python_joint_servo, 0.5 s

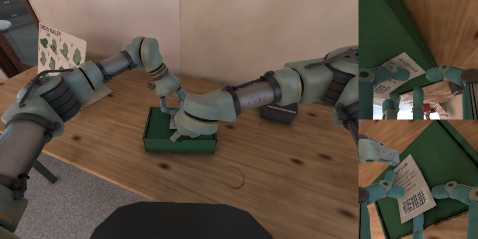R joints 99 18 -105 122 -158 95 62, 513 -6 97, 61 12 -78, -72 -32 -61, 47, tips 0 -32 132, 27 16 132, -27 16 133. L joints 85 18 -80 65 -102 93 17, 596 5 99, -8 -49 -87, 100 -2 -9, 30, tips 0 23 133, 20 -12 133, -20 -11 132. Torso joints 284. Base. Head 2 45. Camera 109 3 522, 71 2 -71, 3 -100 0
right.servo_j([1.728, 0.318, -1.841, 2.131, -2.750, 1.653, 1.088])
right.gripper.move(0.047)
right.move_thumb(0.000, -0.032, 0.132)
right.move_index(0.027, 0.016, 0.132)
right.move_middle(-0.027, 0.016, 0.133)
left.servo_j([1.485, 0.309, -1.392, 1.127, -1.779, 1.626, 0.298])
left.gripper.move(0.030)
left.move_thumb(0.000, 0.023, 0.133)
left.move_index(0.020, -0.012, 0.133)
left.move_middle(-0.020, -0.011, 0.132)
torso.move(0.284)
base.move(0.000, 0.000, 0.000)
head.move(0.033, 0.778)

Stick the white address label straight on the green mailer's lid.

right.move_thumb(0.000, -0.032, 0.133)
right.move_index(0.027, 0.015, 0.133)
left.servo_j([1.453, 0.325, -1.391, 1.178, -1.791, 1.592, 0.336])
left.move_middle(-0.020, -0.011, 0.133)
head.move(0.032, 0.777)
